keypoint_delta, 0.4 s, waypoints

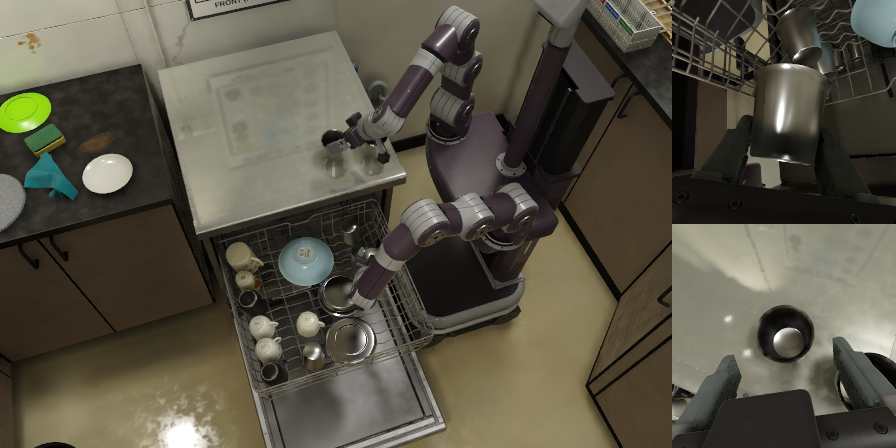R 21 1278 1070, -46 79 41, 67 0 75, 94. L 98 1513 822, 13 60 79, -91 -24 33, 59. Base. Camera 2241, 0 85 53, 100 0 0

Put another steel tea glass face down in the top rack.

R500500500 L496595510535521488525463511 B500500500
